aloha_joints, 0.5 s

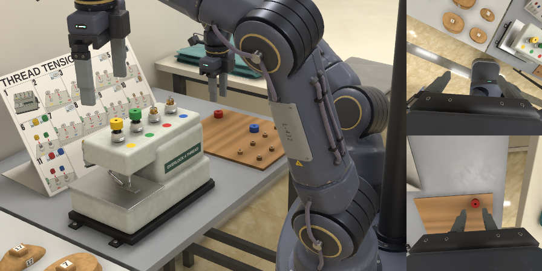R joints 20 47 -43 57 18 69 -33, 471 -593 78, 0 0 -100, -33 -94 0, 37. L joints -16 14 4 62 -21 110 14, 424 221 430, 0 0 -100, 0 -100 0, 110. Torso joints 401. Base. Camera -12 1118 808, 27 -86 -43, -96 -28 -3
[-0.280, 0.240, 0.073, 1.087, -0.367, 1.917, 0.244, 1.00, 0.358, 0.828, -0.746, 0.999, 0.319, 1.199, -0.581, 0.33, 0.401, 0.000, 0.000, 0.000]

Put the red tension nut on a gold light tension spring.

[-0.280, 0.240, 0.073, 1.087, -0.368, 1.918, 0.244, 1.00, 0.392, 0.868, -0.728, 0.988, 0.333, 1.157, -0.592, 0.33, 0.401, 0.000, 0.000, 0.000]
